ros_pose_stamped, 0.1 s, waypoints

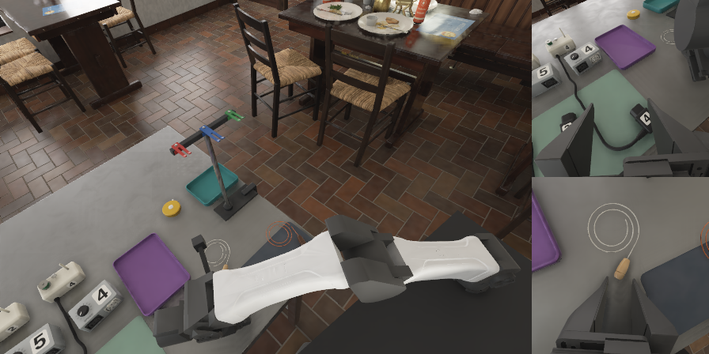R 381 116 17, 38 -21 -90, -34 -94 8, 33. L 282 350 95, 78 -26 -57, -36 -93 -7, 75. Camera 121 132 651, 55 -33 -77, -58 -81 -6
right_pose: {position: {x: 0.3810, y: 0.1156, z: 0.0171}, orientation: {x: 0.962, y: -0.160, z: 0.208, w: 0.075}}
right_gripper: {position: 0.0332}
left_pose: {position: {x: 0.2818, y: 0.3502, z: 0.0946}, orientation: {x: 0.868, y: -0.176, z: 0.460, w: 0.055}}
left_gripper: {position: 0.0750}

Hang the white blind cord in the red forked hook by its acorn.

right_pose: {position: {x: 0.3869, y: 0.1115, z: 0.0151}, orientation: {x: 0.963, y: -0.154, z: 0.208, w: 0.074}}
right_gripper: {position: 0.0282}
